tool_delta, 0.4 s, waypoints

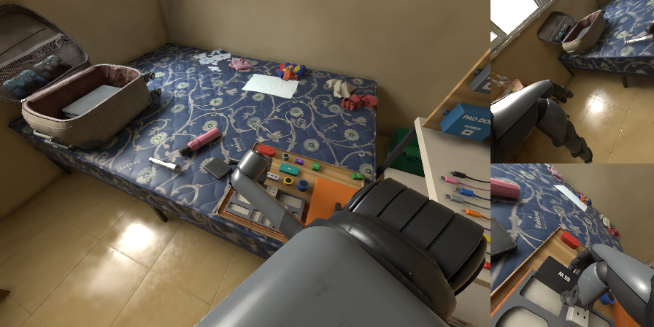R 55 632 473, 1 100 0, 42 -1 91, 39, tips 16 18 124, 26 74 125, 6 73 125, -13 42 57. L -573 390 -57, 0 100 0, 62 0 -79, 96, tips 17 13 122, 29 -106 123, 6 -107 125, -18 -107 121. Base. Head -38 50. Camera 724, 0 76 64, 100 0 0

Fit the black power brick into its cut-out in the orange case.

R502475529501501496485t502519496i499491498m500491498r500501499 L500500500 B500500500 E500500
